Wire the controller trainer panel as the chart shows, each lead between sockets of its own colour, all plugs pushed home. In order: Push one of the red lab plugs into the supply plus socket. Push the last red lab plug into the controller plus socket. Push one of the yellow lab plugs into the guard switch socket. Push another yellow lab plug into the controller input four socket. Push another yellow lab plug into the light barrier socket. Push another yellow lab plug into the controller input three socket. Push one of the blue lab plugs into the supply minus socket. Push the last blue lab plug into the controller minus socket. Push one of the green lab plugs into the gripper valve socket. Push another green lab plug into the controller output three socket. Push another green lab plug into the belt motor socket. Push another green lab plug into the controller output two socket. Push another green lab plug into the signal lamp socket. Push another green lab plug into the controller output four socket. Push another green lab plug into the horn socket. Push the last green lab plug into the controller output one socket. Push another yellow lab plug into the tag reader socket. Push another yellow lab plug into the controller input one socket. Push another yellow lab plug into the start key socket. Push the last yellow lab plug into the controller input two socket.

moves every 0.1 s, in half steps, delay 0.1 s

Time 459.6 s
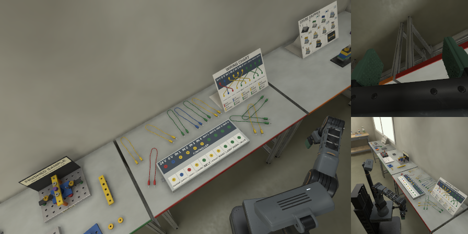C554 R660785390500600501400500492094e615728318

hold
R500498500
R500490500e500490500
R500480500e500478500
R500470500e500468500
R500462500e500462500
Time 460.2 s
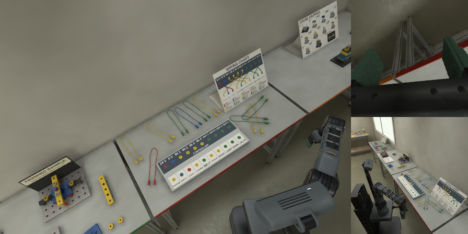C554 R660782390500600501400500492094e615726318

R500452500e500458500
R500446500e500456500
R500450500e500456500
R500454500e500456500
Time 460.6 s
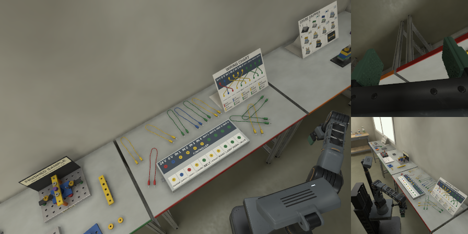C554 R660773390500600501400500492094e615718318

R500458500e500456500
R500458500e500456500
R500456500e500456500
R500454500e500456500
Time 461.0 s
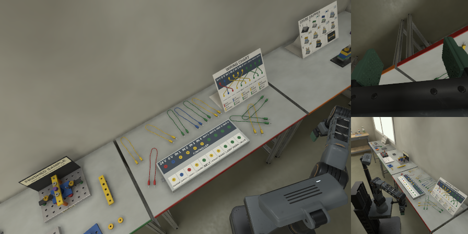C554 R660764390500600501400500492094e615709318

R500454500e500456500
R500458500e500456500
R500458500e500456500
R500456500e500456500
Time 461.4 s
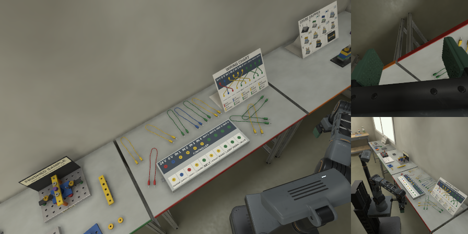C554 R660754390500600501400500492094e615699318

R500454500e500456500
R500458500e500456500
R500456500e500456500
R500458500e500456500
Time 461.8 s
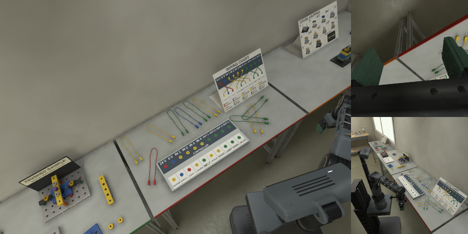C554 R660745390500600501400500492094e615690318

R500456500e500456500
R500458500e500456500
R500454502e500456500
R500456500e500456500
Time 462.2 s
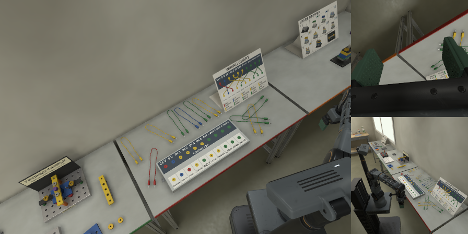C554 R660736390500600501400500492094e615681318

R500460500e500456500
R500468500e500456500
R500476500e500466502
R500486500e500480500
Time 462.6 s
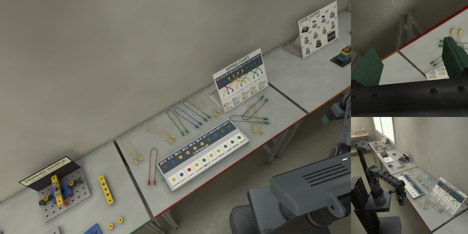C554 R660727390500600501400500492094e615672318

hold
hold
hold
hold
hold
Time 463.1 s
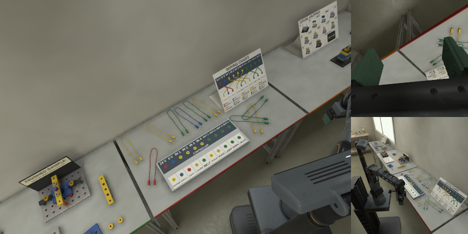C554 R660726390500600501400500492094e615669318

B501500507
B503500521
B505500539
R498500502 B507500553
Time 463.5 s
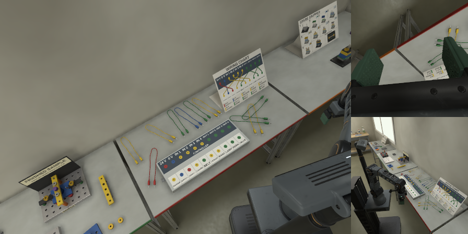C554 R656726392500600501401500489094e615669319

B508500564
R498500500 B509501571
B509501574
R498498500 B509501572
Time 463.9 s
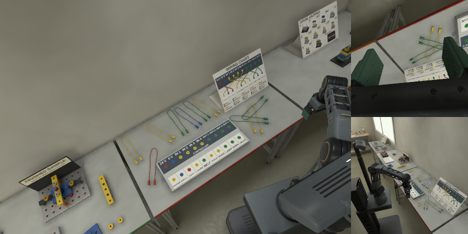C554 R637726402500600501405500470094e610669322

B509501565
B508500556
B506500543
R502500500 B504500529
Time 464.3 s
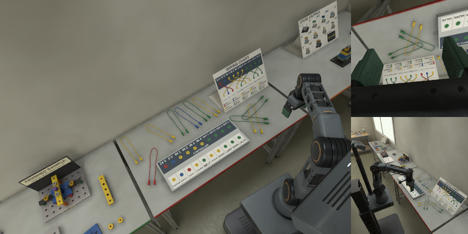C554 R616726409500600501411500454094e604669325

hold
R504500499 B508500502
B520500498
B534500499
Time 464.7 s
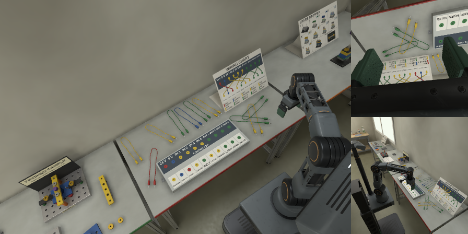C554 R612725410500600501413500450094e602669326

R495502507 B546500500
B556500500
B562500501
B564500501
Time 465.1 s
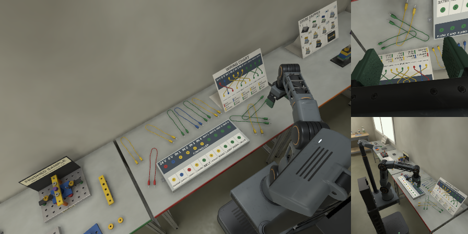C554 R602726428500600501413500450094e593669342

B562500501
B555500500
B546500500
B534500500
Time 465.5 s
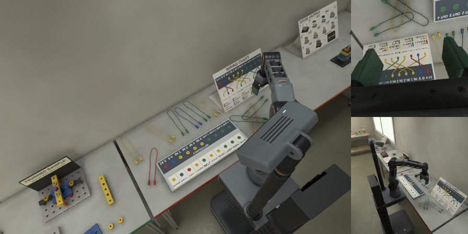C554 R589726450500600501413500450094e581669364

B520500500
hold
hold
hold
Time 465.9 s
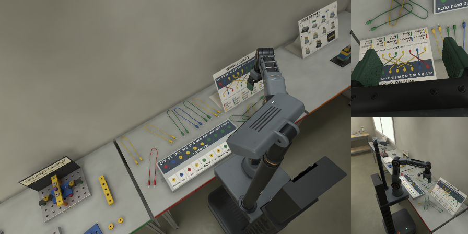C554 R585726456500600501413500450094e576669372

hold
R487506497496500501466
R471514490489502504500
R438530476475504509500
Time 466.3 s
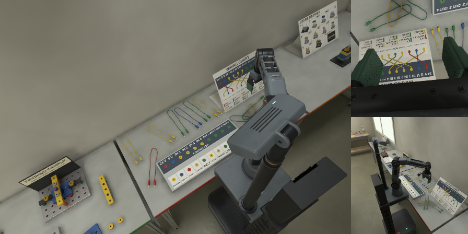C554 R584726455499600499413499450094e576669372

R409544464462504512500
R393548448453504510500
R391544439450504506500
R392538432447502501500
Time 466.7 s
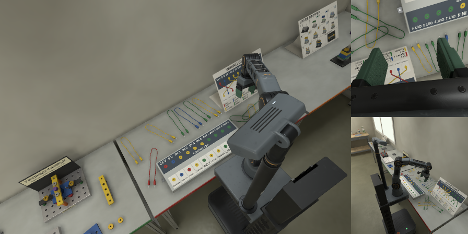C554 R565735447492596472412480456073e574670378

R394534430448502496500
R392532432449500492500
R393530434452498487500
R393530436456496483500
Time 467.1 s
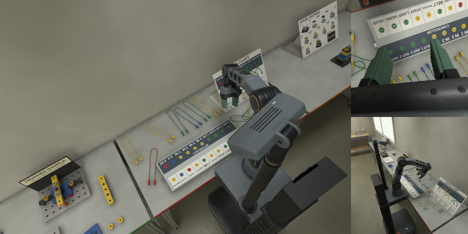C554 R543742433496580440411469466060e569672386

R395532436461494479500
R395534438467492478500
R398536439471492477500
R398540439477494476500
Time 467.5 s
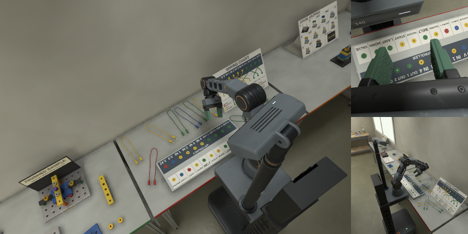C554 R521749420510560421408475469060e557678395

R397542437483494475500
R397542437489494478500
R398544439494496479500
R396544442498500482500
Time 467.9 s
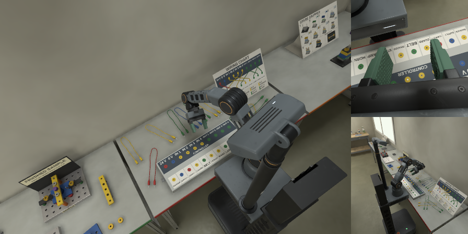C554 R500757407524548416407487466060e540687399

R396546440503502485500
R394546440508504488500
R394546440508506490500
R394548440511508494500
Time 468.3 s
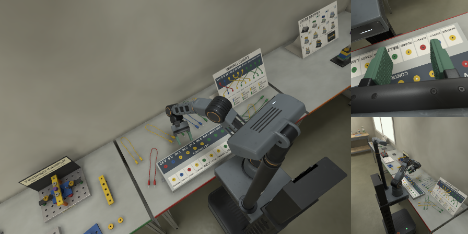C554 R478767395529547417406499467060e525697397

R396550440511510496500
R395550438512514500500
R393552438513518502500
R392550440513522503500
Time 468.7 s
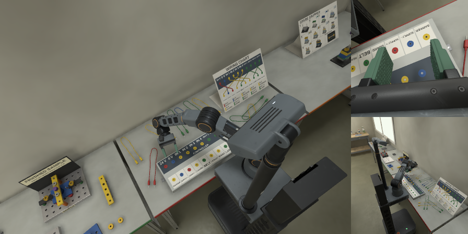C554 R457777382525553419404504474060e513709392

R390550441513524503500
R390550441511528506500
R391552439510530508500
R402560440506528509500
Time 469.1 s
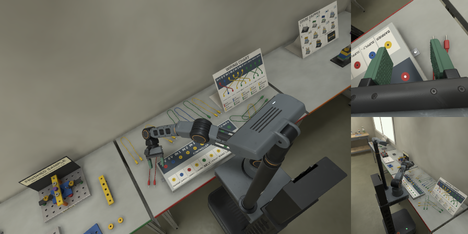C554 R434787370510559420401504491060e504722386

R415566446504526507500
R446562464503518505500
R472550483501510504500
R491528496500506502500
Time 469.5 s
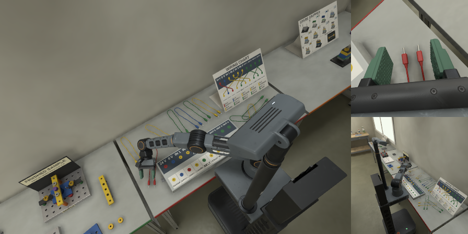C554 R420800360496562421400501505060e499738381

hold
hold
R500500500
R498498500
R498478500
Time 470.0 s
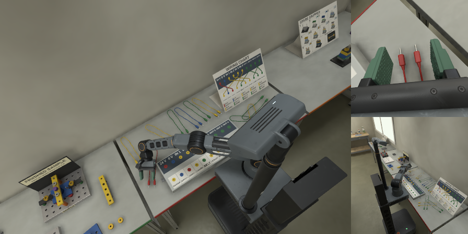C554 R419802360495562421400500507060e499740381

R498452500
R496430501500504500500
R494434501500508500500
R490492502500514500500
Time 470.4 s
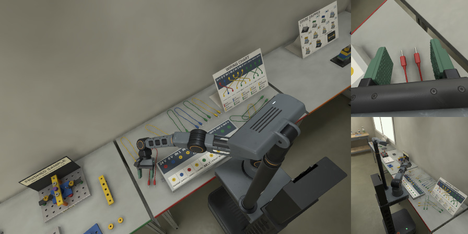C554 R419794360494562421400500508060e499734380

R486558503500516500500
R490578502500512500500
R496552501
R502522502
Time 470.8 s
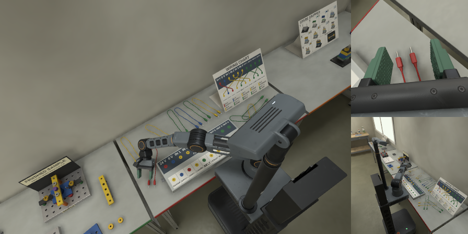C554 R416799360486562422402500517060e499736381

R500508502
hold
hold
R502516500500500500463
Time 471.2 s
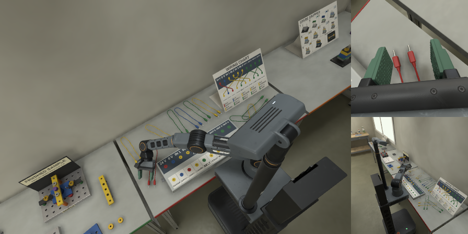C554 R416802360486562423402500518060e499738381

R502532500
R502540500
R502538500500498500500
R502538500
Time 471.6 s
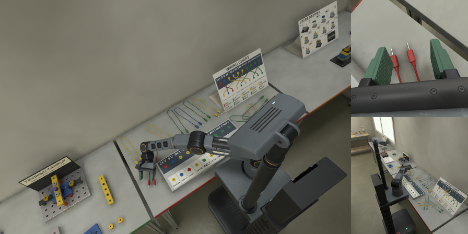C554 R417808360486562422402500518056e499742381

R500536500
R500528500
R500520500
hold
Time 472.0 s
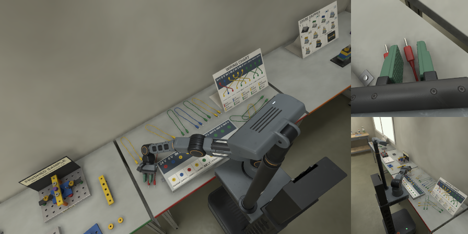C554 R417815360487562422401500517023e498749381

hold
R500500500
hold
R500500500500500500477
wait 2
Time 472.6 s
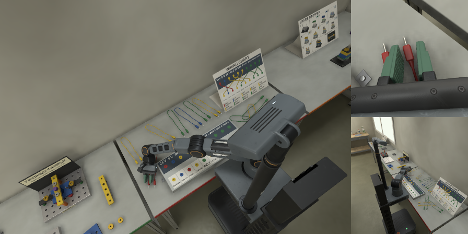C554 R417816360486562422401500517023e498751381

hold
hold
hold
hold
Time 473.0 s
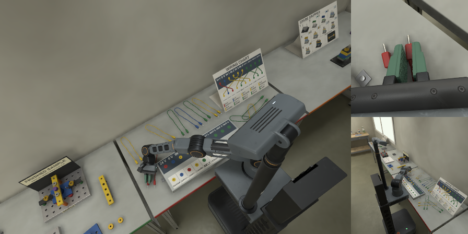C554 R417816360486562422401500517012e498751381

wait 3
R500488500
R500470500
R500440500
R502414500
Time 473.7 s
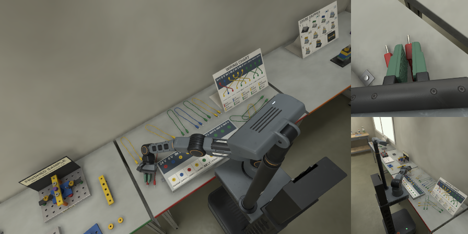C554 R417812360486562422402500517012e498748381

R504388497507498503500
R505370495513498505500
R505360493520504510500
R507358494526510515500
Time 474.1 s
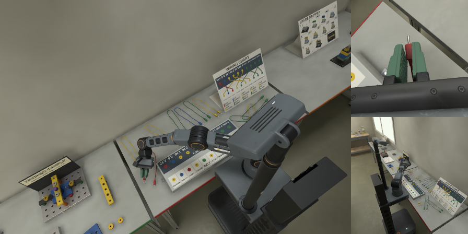C554 R417788359484566426402496517012e501727379

R507358494531516522500
R505358493537520529500
R503356493539522539500
R501354494538524545500
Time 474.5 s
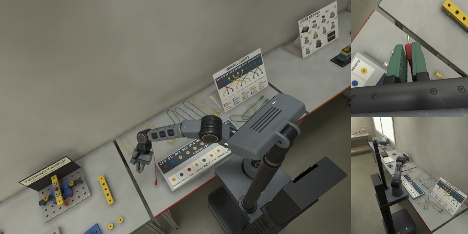C554 R418759358463576447407473526012e514698373

R503354495534522548500
R503352493530518549500
R502350491527516552500
R502348491523514552500
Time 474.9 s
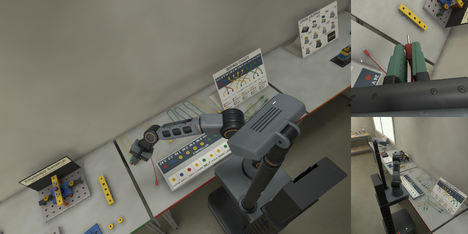C554 R419728357431567472427437528012e534680366

R502346491521512551500
R503346493518508549500
R500352498515504542500
R498364509513504534500
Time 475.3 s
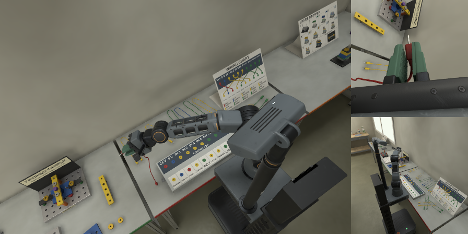C554 R420696355410541486457412521012e548673363

R490392529515506525500
R482422551516510517500
R474458581515516511500
R468482604514520507500
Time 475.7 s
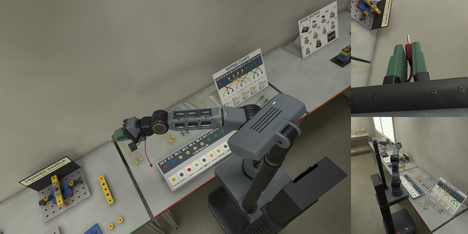C554 R418675363404527495473405513012e550673363

R463496620515522505500
R461500628515524503500
R462502632517526503500
R462502632517526505500
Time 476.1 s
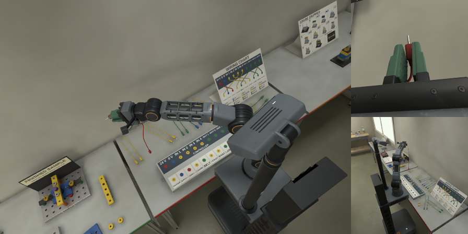C554 R410674387404524513477403507012e542676367

R462500632518524507500
R462500632516524509500
R462502632518524511500
R463506630518522511500
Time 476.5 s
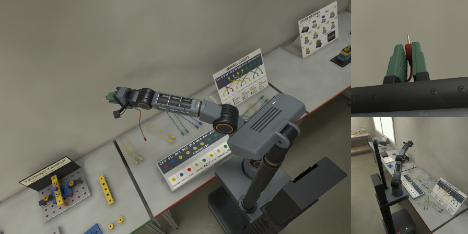C554 R402674415407516532482402499012e529684375

R467522619518520509500
R474546601517518503500
R488578570512514489500
R504606538505510474500
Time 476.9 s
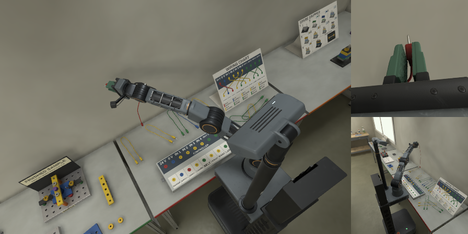C554 R396680437412508546485402488012e517699384

R527628501500508459500
R548642474498506449500
R562646455497506445500
R571644447497506444500
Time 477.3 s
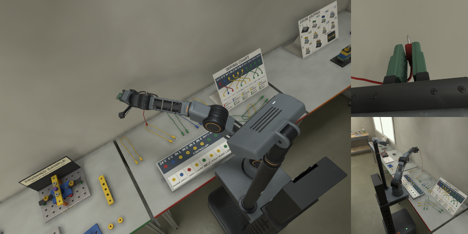C554 R402707437420533551456411489012e520694383

R574638444499506447500
R576632442504502448500
R576626442506500452500
R577622439507498454500
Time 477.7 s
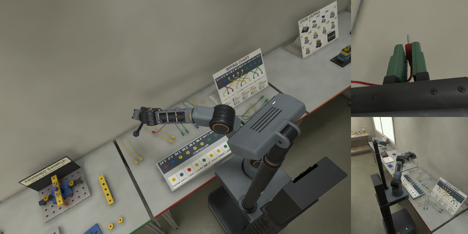C554 R417735425439559553427433489012e526687377

R581618438507496456500
R583612436508494458500
R584602434510490461500
R588592429511486463500
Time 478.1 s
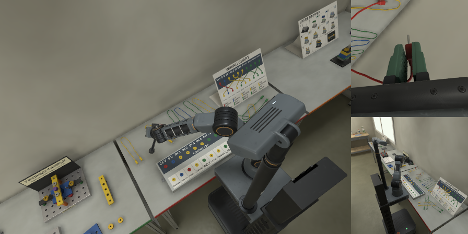C554 R434759413457571556411459483012e529684372

R593582424509482465500
R598570421508480468500
R600554418508476470500
R601540416507474474500
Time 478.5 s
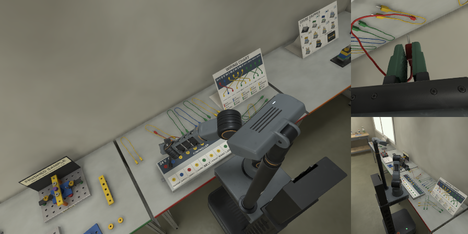C554 R453775397466576556407482468012e532682366

R603530414506470478500
R603528414506470480500
R596536419505476487500
R580550431505484495500
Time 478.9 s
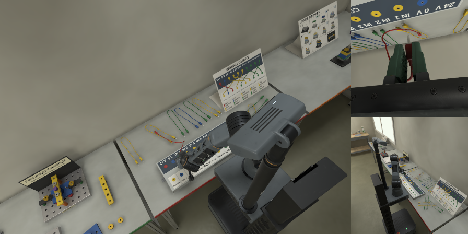C554 R474782379466578553414497449012e541676360

R547566460502496498500
R514572491500504498500
R497560507500508498500
R497538507
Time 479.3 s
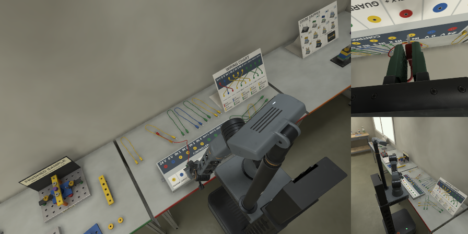C554 R482795373466577554415500447012e536679354

R500516502
hold
hold
hold
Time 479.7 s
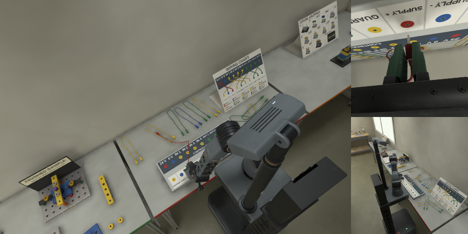C554 R482799373467577554414500448012e531683353

hold
R501510496
R502518491498502500500
R503520493
R502516498
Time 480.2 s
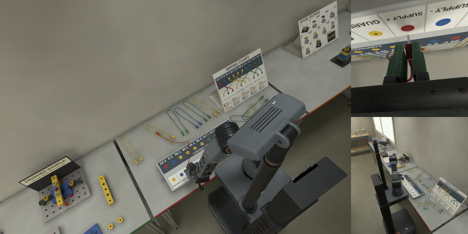C554 R482801372467578554414499449012e530684352

R500514500
R498512500
R500508500
hold
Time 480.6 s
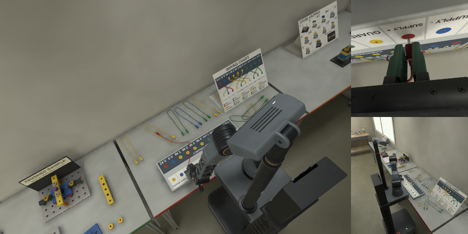C554 R482804372467578554414499449012e527686352

hold
R500510500
R500518500
R500522500
